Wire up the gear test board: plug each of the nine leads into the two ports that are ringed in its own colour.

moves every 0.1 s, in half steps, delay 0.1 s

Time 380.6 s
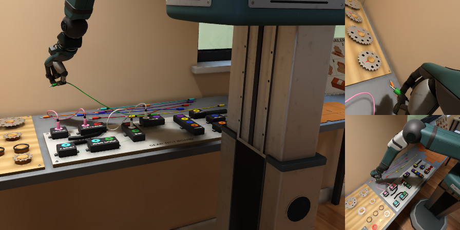C518 R401572540505600507418500557000t518537606i519555608m506544563e462446489

R503498433526466501500
R572498425538460499500
R608496420546458496500
R617498419549460496500
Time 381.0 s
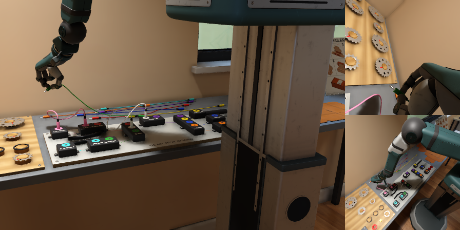C518 R411571526501595532406490531000t518537606i519555608m506544563e461440485

R617500422551462494500
R619502423553464491500
R620504425556466491500
R619508426556470491500
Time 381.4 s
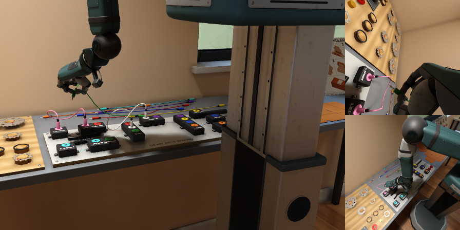C518 R434570511492576565401488501000t518537606i519555608m506544563e460443485

R609528431550476491500
R595548440545480492500
R571570459532488494500
R544578477517494496500
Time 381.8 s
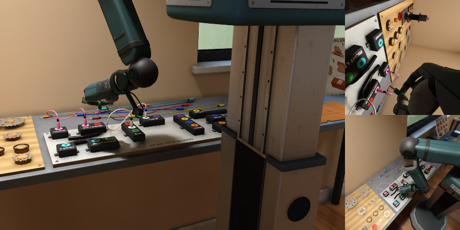C518 R453578499484553583401496484000t518537606i519555608m506544563e458468487

R523572489507498498500
R512558492
R505534497
R501512499500500500500
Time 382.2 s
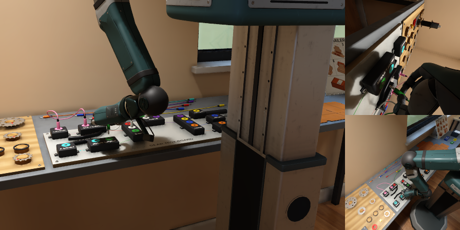C518 R456590498484550585402497483000t518537606i519555608m506544563e460482486

hold
hold
hold
R501498499
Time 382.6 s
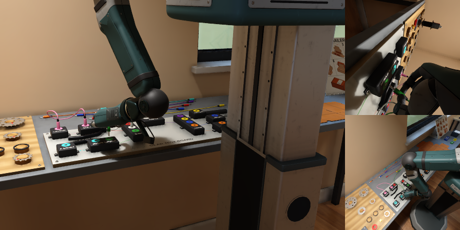C518 R456590497484550585402497483000t518537606i519555608m506544563e460483486

R501498499501500499500
hold
hold
R500506497499500501500
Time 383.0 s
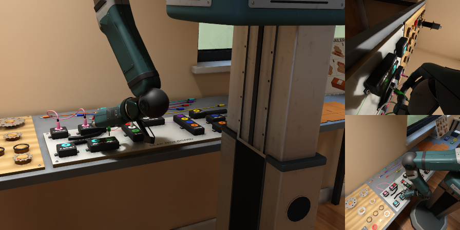C518 R457590497484550585402498482000t518537606i519555608m506544563e460482486

R500510497
R500510500
R500508500
R500506500
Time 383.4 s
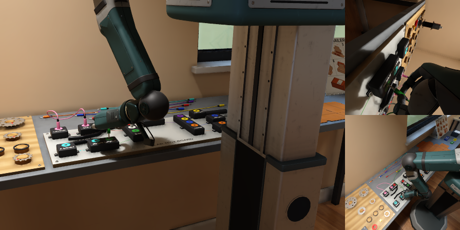C518 R456592497483550585402497482000t518537606i519555608m506544563e461484486

R500506500
R501504496
R502502491
R502502489500498500500
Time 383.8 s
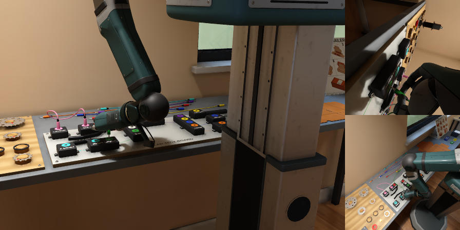C518 R457592497483550585402497482000t517537606i519555608m506544563e460485485

R503502487500498500500
R503504487
R505506488500498500500
R504506490499498499500
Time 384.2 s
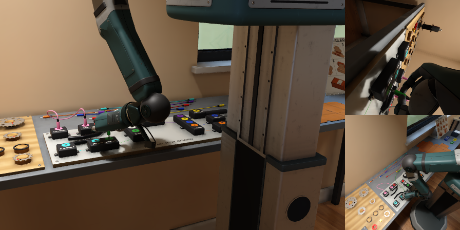C518 R457592495482550585402497481000t516537606i519556608m506544563e460486484

R502508491496500499500
R503508497486504498500
R503506500477510496500
R500504503474510496500
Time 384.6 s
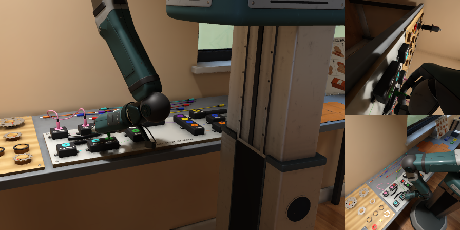C518 R457594494485558580401497484000t517537606i519556608m506544563e459483484

R499504504479510497500
R500502503487506497500
R500502500
hold
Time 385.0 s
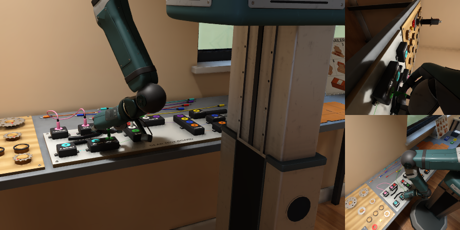C518 R457594494489566575401497488000t517537605i519556608m506544563e459479486

hold
hold
R500502503477514501500t502507496i501492495m500501500
R499500504456528501500t501502499i501497499m500501500
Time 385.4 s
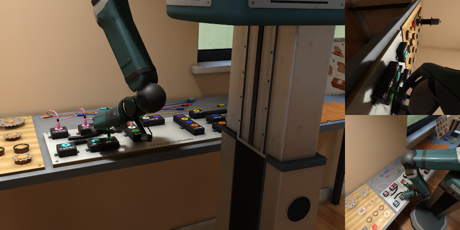C518 R457595494492570571400496492000t517537605i518556608m506544563e459477486

R499492507445538502500t500499500i500501500m500499500
R499484507445542502500t500497501i500503500m500499500
R498480506455538500500t499496502i499504500
R499482504466530499500t500497501
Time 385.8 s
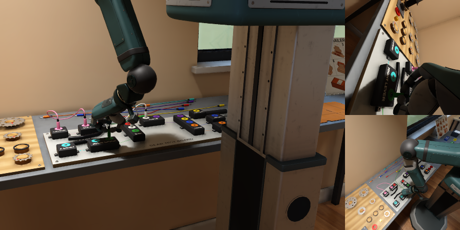C518 R458593494507591541402498521002t517534606i518559608m506544563e460461489

R499490501482516500500t500499499i500503500m500500501
R499496501t501506499i501494499m500500511
R500500500499500499500t501505500i501494500
Rm500500509
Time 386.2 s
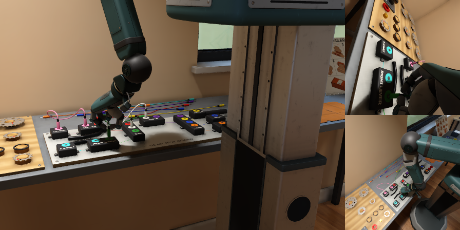C518 R458592494510594533404500528000t517536606i519558608m506543568e461457490

Ri500497500
Rt501500498i501496497m500500501
Rt501501498i501495497m500500499
Rt501502498m500500498
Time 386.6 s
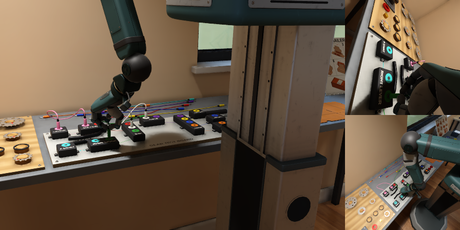C518 R458592494510594532404500528000t518537606i519555608m507543574e461456490

R500504497t500503498i500495498
R498506496t500504498i501495498m500500498
R498512496500498500500t500505498i501494498
R500516497i501494497m500500498
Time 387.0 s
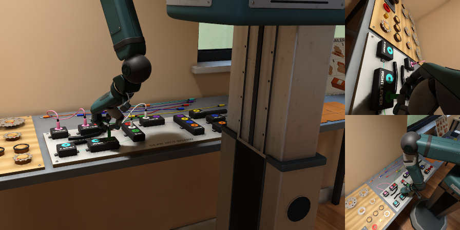C518 R457592493509594533404500528000t517536606i519554607m507543571e460457489

R503518497t501507497i501493497
R504522498
R503526500
R503524500t502509496i501492496m500500499
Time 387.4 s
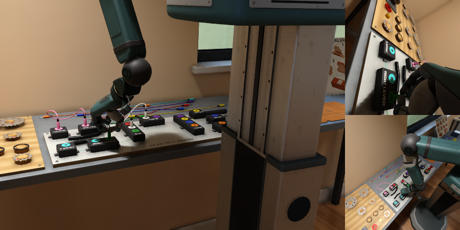C518 R457594493509594533404500527000t516535605i519554607m507543570e460459489

hold
hold
R501512501
R501506501t503510497i502490497
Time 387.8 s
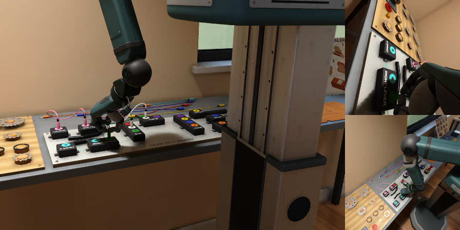C518 R457594493509594533404500527000t516536605i519555606m507544569e460460489

R500504503t502507498i501494498m500500501
R501500501t502501500i500501500m500500502
R501492499t501498501i498507501m500500505
R500482494t500497501i498508501
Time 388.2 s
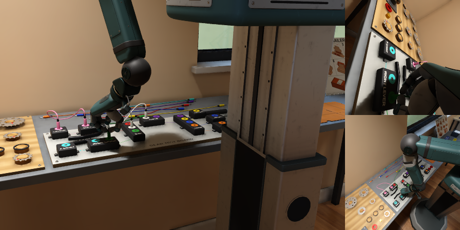C518 R457593493510594533404500527000t518536606i519556607m507543571e460458489

R500484494500498500500t500497501m499500504
Ri499502500
Rm500500501
hold
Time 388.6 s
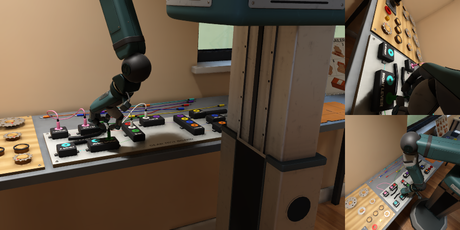C518 R457591492509594533404500526004t518533607i518562608m506543575e460456489

R500496500t500498500i500501500
R498472496
R495446493501498501500
R493420507503500503500i500501500
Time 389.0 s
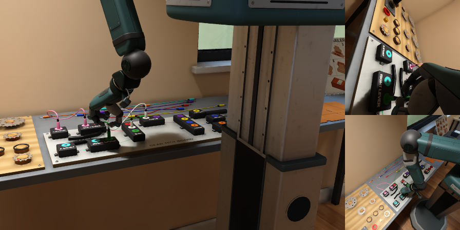C518 R457586492509594533403500526007t518531607i518562608m507543575e460451488

R495408530503506505500
R494418561506516511500
R493440587511520518500
R492470597515520519500
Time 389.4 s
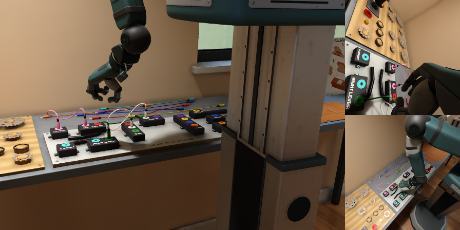C518 R455569503505593537407491534007t518531607i518563608m507543575e467435490

R491494591514518518500
R495512573511514512500
R496518553506510508500
R499514528
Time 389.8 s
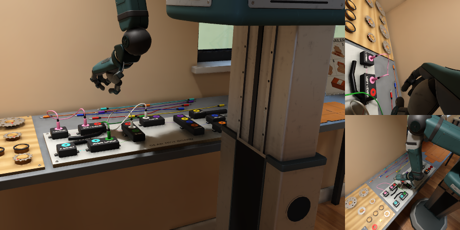C518 R453569518501590543412480543007t518531607i518563608m507543575e471438495

R499506510501502501500
hold
hold
B499500500
